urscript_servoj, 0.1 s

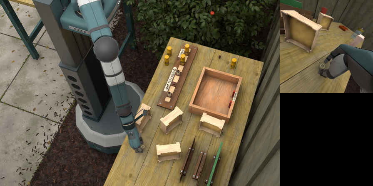R joints 48 83 90 -32 24, 453 -392 25, 23 10 -97, 40 -92 0, 14, tips 15 26 124, 16 67 126, 6 43 74. Torso joints 940. Camera 800 -906 1662, -25 42 -87, 92 39 -8
servoj([0.8336, 1.4418, 1.5665, -0.5531, 0.4156])
rq_move(218)
set_thumb([0.015, 0.026, 0.124])
set_index([0.016, 0.067, 0.126])
set_middle([0.006, 0.043, 0.074])
set_torso([0.940])

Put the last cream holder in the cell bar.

servoj([0.8275, 1.4578, 1.5488, -0.5519, 0.4146])
rq_move(223)
set_thumb([0.015, 0.027, 0.124])
set_index([0.016, 0.064, 0.125])
set_middle([0.006, 0.043, 0.075])
